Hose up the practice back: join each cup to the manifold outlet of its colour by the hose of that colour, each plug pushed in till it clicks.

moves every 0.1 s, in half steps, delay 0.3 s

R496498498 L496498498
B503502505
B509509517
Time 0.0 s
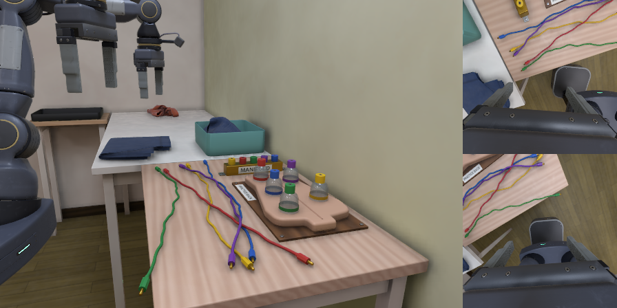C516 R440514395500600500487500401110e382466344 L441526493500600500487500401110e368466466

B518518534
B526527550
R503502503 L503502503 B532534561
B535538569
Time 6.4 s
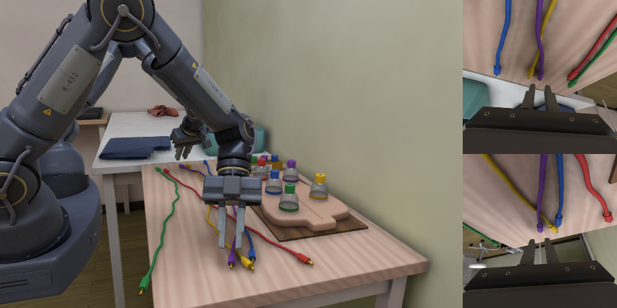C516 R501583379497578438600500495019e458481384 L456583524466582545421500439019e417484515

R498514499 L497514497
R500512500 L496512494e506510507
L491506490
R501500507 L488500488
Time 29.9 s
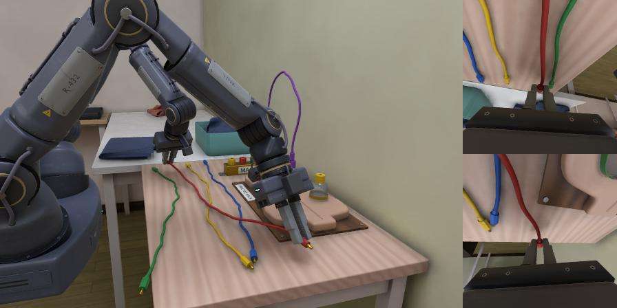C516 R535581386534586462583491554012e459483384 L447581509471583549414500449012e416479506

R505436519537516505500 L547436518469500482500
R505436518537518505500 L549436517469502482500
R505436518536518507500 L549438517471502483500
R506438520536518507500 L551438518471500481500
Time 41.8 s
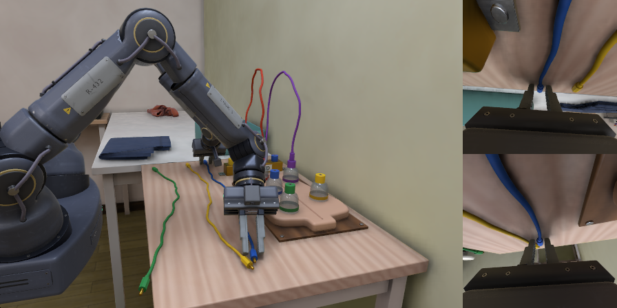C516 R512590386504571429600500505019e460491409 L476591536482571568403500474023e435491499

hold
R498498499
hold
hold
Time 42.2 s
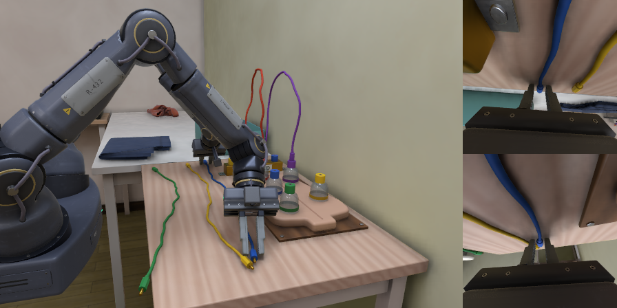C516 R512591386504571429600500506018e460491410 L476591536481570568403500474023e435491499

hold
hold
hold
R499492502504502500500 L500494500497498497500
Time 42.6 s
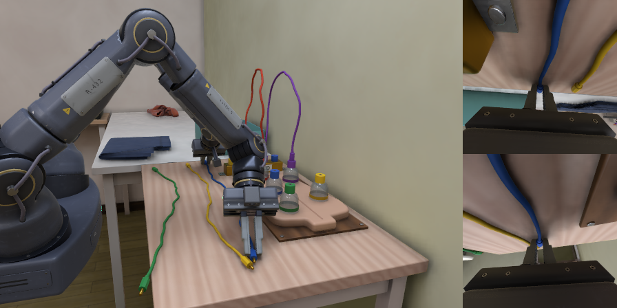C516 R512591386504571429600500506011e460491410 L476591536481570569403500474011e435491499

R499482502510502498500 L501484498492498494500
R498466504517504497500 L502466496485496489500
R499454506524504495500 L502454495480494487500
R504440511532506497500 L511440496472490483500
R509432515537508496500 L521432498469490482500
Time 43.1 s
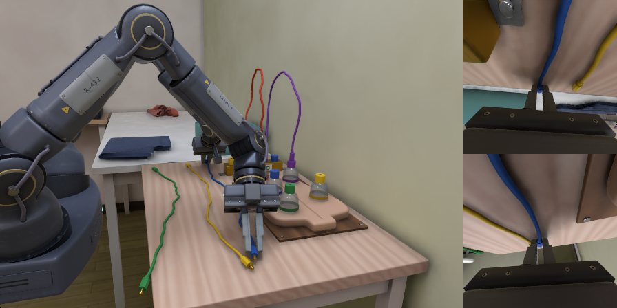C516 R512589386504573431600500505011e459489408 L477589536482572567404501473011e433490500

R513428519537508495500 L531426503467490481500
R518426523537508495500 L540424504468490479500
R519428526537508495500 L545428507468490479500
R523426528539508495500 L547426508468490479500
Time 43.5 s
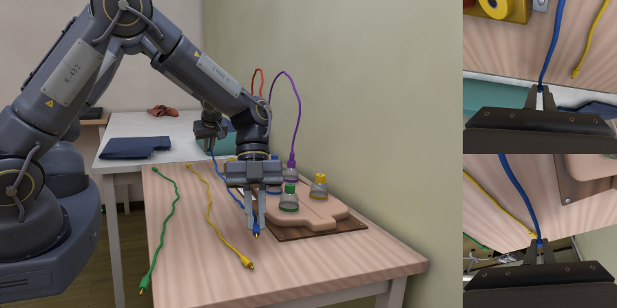C516 R514576389504587450600496500011e454480396 L480577535488586549406506466011e423483505

R523428528539506495500 L549426508468490479500
R523430528539506495500 L549426508468490479500
R520438529537508495500 L547438508467490481500
R520444535537508495500 L548448506467490481500
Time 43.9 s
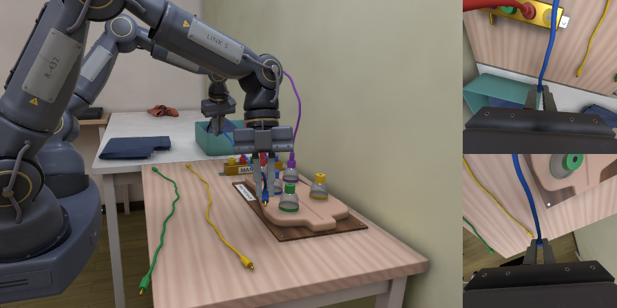C516 R518562395505597475599493493011e448474384 L489562537498596527410510458011e416481511

R516460542537508495500 L548464499468490479500
R517472547537508495500 L549476498468488479500
R513484550537508495500 L548490495468488479500
R511490553537506495500 L549498493468490479500
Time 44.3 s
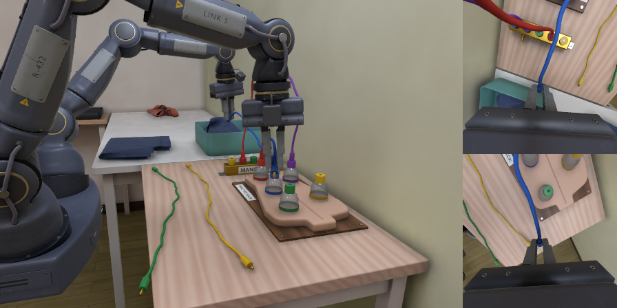C516 R523550401508600500599492486011e446473376 L499550538510599505415511449011e417484515

R511492555539506495500 L549500493468490479500
R513492556537506495500 L549500493469490480500
R510496561536508494500 L550508491469490480500
R508502567533508495500 L551516488472492483500
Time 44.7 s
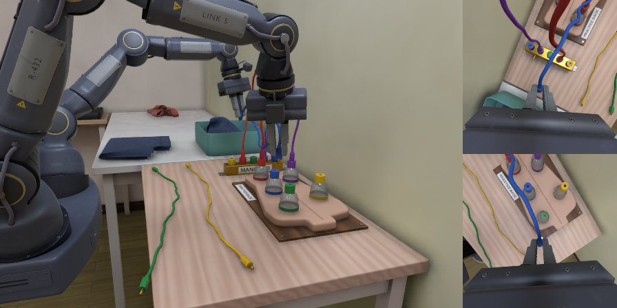C516 R526547412512596526597493479011e446473372 L510548537525595483421510440011e420491521

R504506580530506496500 L555528480474492484500
R503512587526504496500e520512520 L555536474480494487500
R501518588523504497500 L554544467481494487500
R499524581521504496500 L552548462483494488500
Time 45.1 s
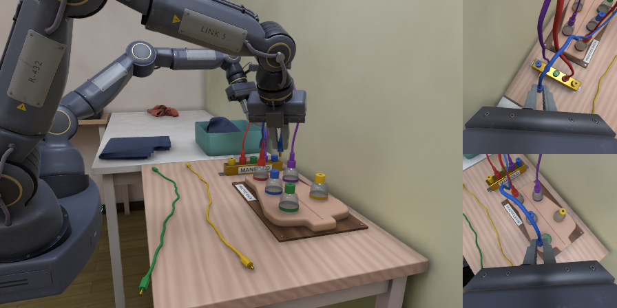C516 R528546425518586547596496472011e447474369 L520550535537586466426506433011e425499526

R498532565519504497500 L546548455483494488500
R497536547519504497500 L538546453484494491500
R498534530516504498500 L527538459486496492500
R498532519512502499500 L519532467490496493500
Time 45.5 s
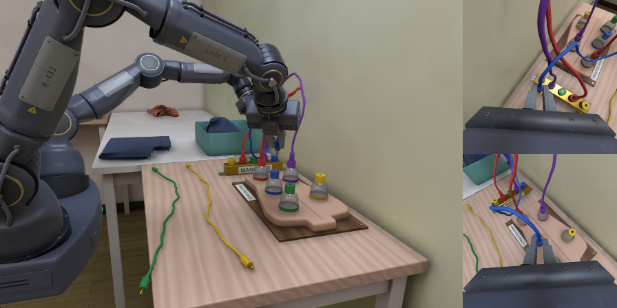C516 R529550441521579558595498469011e451476373 L531558530545579458429503430011e430508527

R498522510507500499500 L510522478493498495500
R498514504 L503512488
R497504501503500499500 L500504496
R498500499
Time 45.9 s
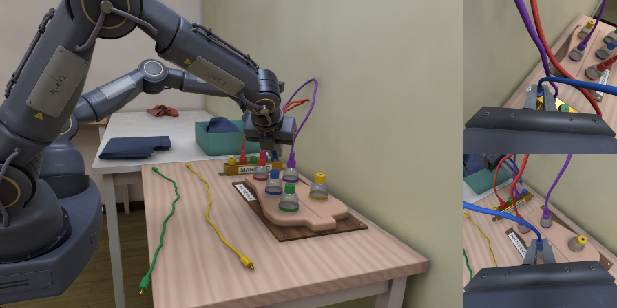C516 R529558449523571566594500467010e455480372 L537568521551571452431500427011e432513528

hold
hold
hold
hold
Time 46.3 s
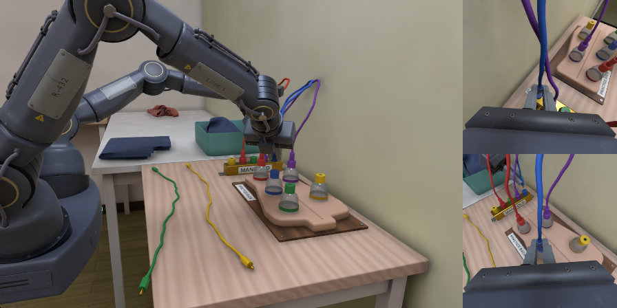C516 R529559449523570567594500467010e457481372 L538569520552570451431500427011e433514528

hold
hold
hold
hold
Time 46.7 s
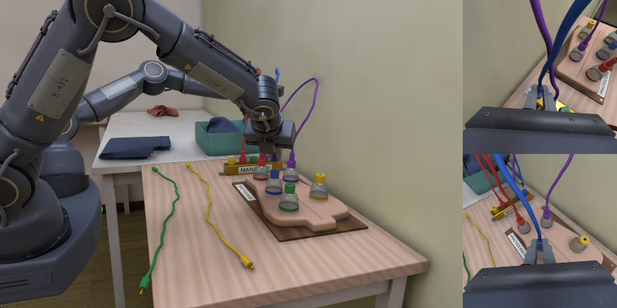C516 R529559449523570567594500467010e457481371 L538569520552570451431500427011e433514528

hold
hold
hold
hold
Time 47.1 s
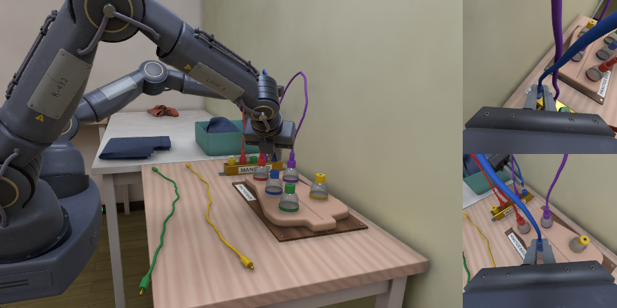C516 R529559449523570567594500467010e457481372 L538569520552570451431500427011e433514528

hold
hold
hold
hold
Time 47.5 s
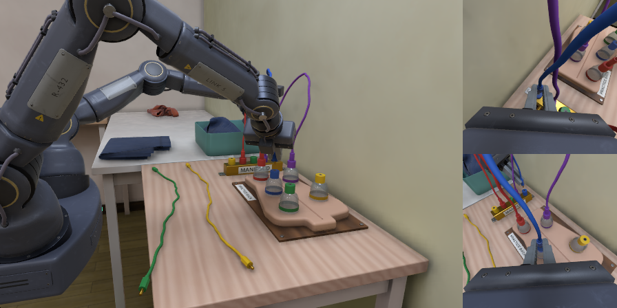C516 R529559449523570567594500467010e457481372 L538569520552570451431500427011e433514528

hold
hold
hold
R498504499498500499500 L498502499
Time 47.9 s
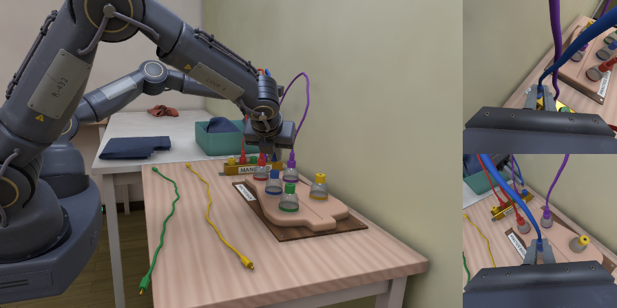C516 R529559449523570567594500467010e457481372 L538569520552570451431500427011e433514528

R499508502 L498508499
R499514502 L497514501
R499516502499500502500 L497518501
R498520499 L498518499
R498520499 L498518499
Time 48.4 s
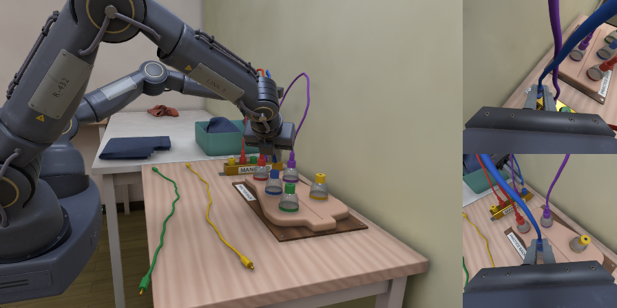C516 R529561449523571567594500467010e457481372 L538570520552570451431500427011e433515529

R498520499498500499500 L498518499502500501500
R498526499496500500500 L498526499503500503500
R498534499495500502500 L498534499
R498538499494500504500 L498538499504500506500
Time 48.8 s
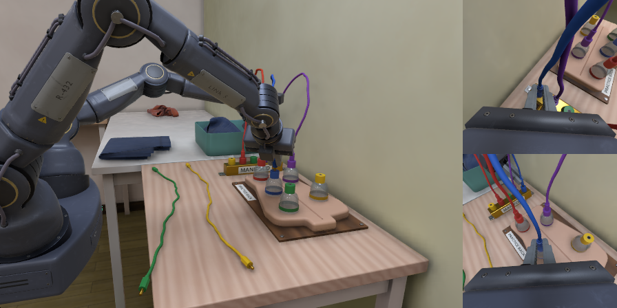C516 R529564450523571567594500467010e459483372 L538573520552570451431500427011e433516529

R499544497 L498542499
R499546497 L498546499
R499546497
R498540499 L498540499
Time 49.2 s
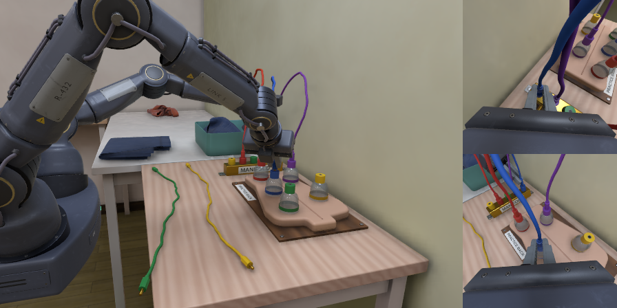C516 R529565450524570567594499467010e460483373 L538575520553570452432501427011e434518529

R498522499494500504500 L498522499504502506500
R498508499497500503500 L498508499501502503500
R498502499 L498500499
R498496499 L498496499501500503500
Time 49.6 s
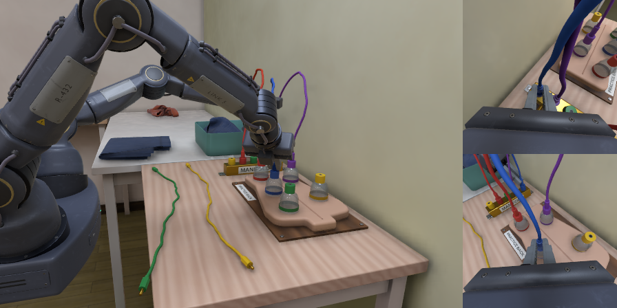C516 R529566450524570567594499467010e461484372 L538576520553570452432501427011e434518530

hold
R498496499500500500500
hold
hold
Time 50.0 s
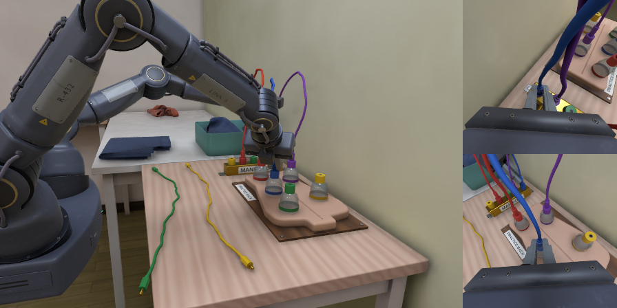C516 R529566450523571566594500467010e460484372 L538576520552570451431500427011e433518529

R498500499 L498500499
R498504499501500498510 L498502499500500500510
L498504499
hold
hold
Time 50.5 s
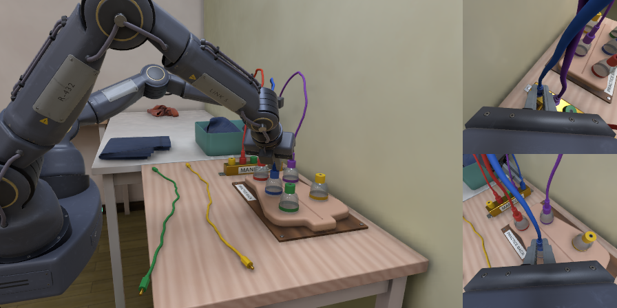C516 R529566450523571566594500467010e460483372 L538576520551570451431500427011e433518529

hold
hold
hold
hold
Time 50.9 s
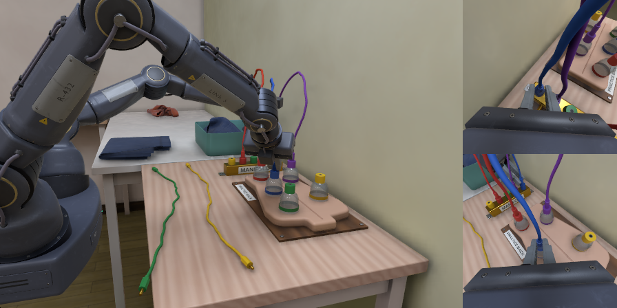C516 R529566450524571566594500467010e460484372 L538577521551571451431500427021e434518529

hold
R496496498 L496494498
R497492497 L496492498
R496492494496498500500 L495492502504500502500
R495494487492496499500 L489494506507500505500
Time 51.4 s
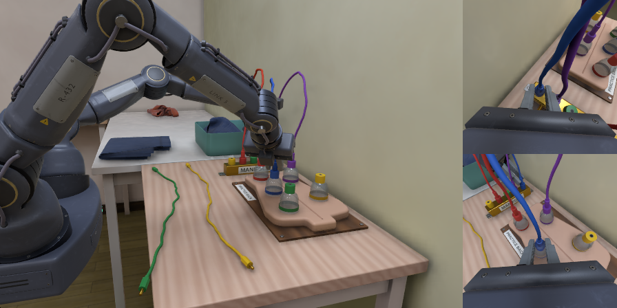C516 R529567450524571566594500467020e460484372 L538577521551571451431500427021e434518529

R492494479484492497500 L480494515514502508500
R488494468477490498503 L471494520520506513503
R484492456469488497500 L462494522525506518500
R482492446464486497500 L452494520528506521500
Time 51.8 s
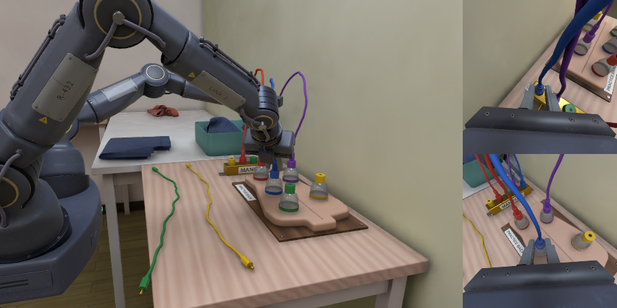C516 R529566449523573565595499468020e459483373 L537575521550572453431500427021e433516529

R479488438462486496500 L439490515530506522500
R479488434464486497500 L431490507530508522500
R478486431462486496500 L425490502530508522500
R478486431461486498500e473482517 L424488499532508523500
